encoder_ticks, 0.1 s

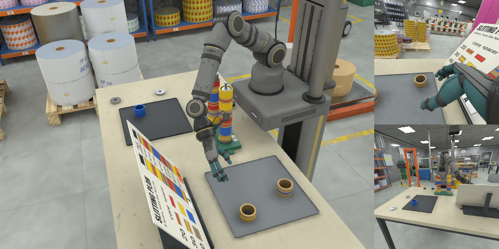R joints -9 46 23 95 58 35 -65, 415 356 903, -48 35 -80, 60 80 0, 64, tips 12 1 105, 18 77 105, 3 77 105. Torso joints 571. Base. Camera 763 1042 1646, -25 -77 -59, -94 35 -5
1947,2576,2311,3126,2707,2447,1308,64,12,1,105,18,77,105,3,77,105,571,0,0,2048

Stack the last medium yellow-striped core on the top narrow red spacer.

1834,2675,2293,2989,2678,2403,1380,65,13,0,105,18,78,105,3,78,105,571,0,0,2048
